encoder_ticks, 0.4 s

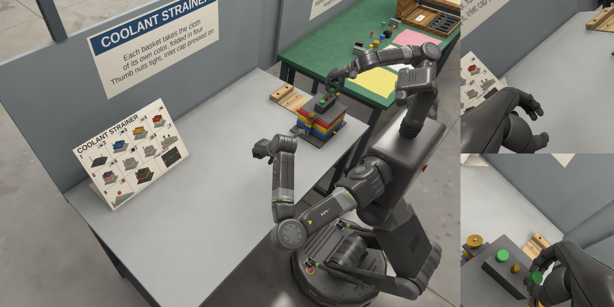R joints 128 65 -102 129 82 -75 59, 409 -219 219, 0 0 -100, 99 14 0, 15, tips 15 32 124, 24 61 125, 6 63 125, -10 43 56, -22 42 51. L joints 55 76 -32 131 76 -80 42, 397 280 163, -1 -9 -100, -99 17 0, 28, tips 15 -25 124, 24 -68 125, 6 -69 125, -10 -40 66, -22 -39 59. Torso joints 270. Base. Camera -93 1021 1188, 45 -48 -75, -73 -68 0
3500,2784,890,3516,2984,1191,2716,15,15,32,124,24,61,125,6,63,125,-10,43,56,-22,42,51,2669,2910,1685,3536,2911,1142,2521,28,15,-25,124,24,-68,125,6,-69,125,-10,-40,66,-22,-39,59,270,0,0,2048

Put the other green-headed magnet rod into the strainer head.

3480,2789,882,3529,2956,1204,2729,0,16,56,115,22,51,122,5,49,118,-10,43,55,-21,42,51,2669,2911,1685,3536,2911,1142,2521,29,15,-26,124,24,-68,125,6,-68,125,-10,-40,66,-21,-39,59,270,0,0,2048
